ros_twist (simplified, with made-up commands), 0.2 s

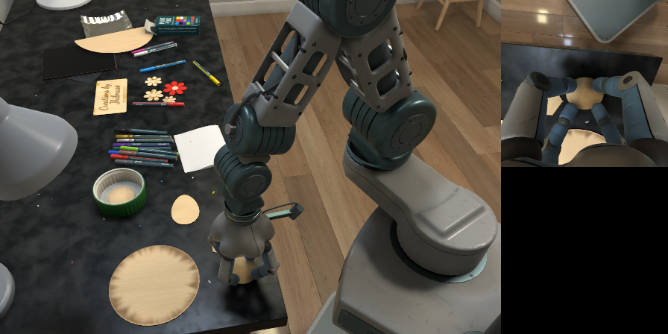R 345 166 24, 0 0 -100, -9 100 0, 39, tips 0 -28 158, 29 0 157, 0 29 158, -29 0 157. Camera 76 542 760, 39 -58 -71, -82 -57 1

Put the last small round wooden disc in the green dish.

twist: {linear: {x: 0.040, y: 0.000, z: 0.103}, angular: {x: 0.00, y: 0.00, z: 0.00}}
gripper: {position: 0.023}
thumb: {thumb_x: 0.000, thumb_y: 0.000, thumb_z: 0.000}
index: {index_x: 0.000, index_y: 0.000, index_z: 0.000}
middle: {middle_x: 0.000, middle_y: 0.000, middle_z: 0.000}
ring: {ring_x: 0.000, ring_y: 0.000, ring_z: 0.000}
